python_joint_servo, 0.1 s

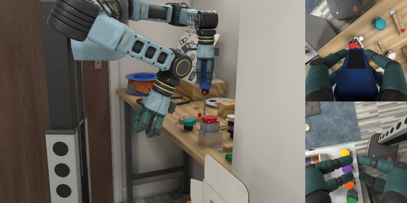R joints 40 98 -69 134 -95 89 115, 202 -375 195, -43 -10 -90, -23 97 0, 9, tips 19 -13 109, 19 12 109, -19 13 109, -19 -13 109. L joints 80 34 -86 111 -98 91 155, 409 76 257, 0 1 -100, 20 98 1, 31, tips 19 24 130, 19 -24 130, -19 -25 130, -19 26 131. Torso joints 827. Base. Camera 293 -1351 575, -6 96 -28, 100 6 -1
right.servo_j([0.700, 1.703, -1.213, 2.341, -1.660, 1.546, 2.016])
right.gripper.move(0.009)
right.move_thumb(0.019, -0.013, 0.109)
right.move_index(0.019, 0.012, 0.109)
right.move_middle(-0.019, 0.013, 0.109)
right.move_ring(-0.019, -0.013, 0.109)
left.servo_j([1.401, 0.591, -1.508, 1.936, -1.714, 1.596, 2.710])
left.gripper.move(0.031)
left.move_thumb(0.019, 0.024, 0.130)
left.move_index(0.019, -0.024, 0.130)
left.move_middle(-0.019, -0.025, 0.130)
left.move_ring(-0.019, 0.026, 0.131)
torso.move(0.827)
base.move(0.000, 0.000, 0.000)

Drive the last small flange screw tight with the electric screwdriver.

right.servo_j([0.700, 1.704, -1.213, 2.342, -1.660, 1.545, 2.016])
right.move_index(0.019, 0.013, 0.109)
left.servo_j([1.400, 0.592, -1.510, 1.939, -1.717, 1.594, 2.711])
left.gripper.move(0.017)
left.move_thumb(0.018, 0.001, 0.121)
left.move_index(0.024, 0.012, 0.112)
left.move_middle(-0.014, 0.013, 0.110)
left.move_ring(-0.014, -0.014, 0.111)
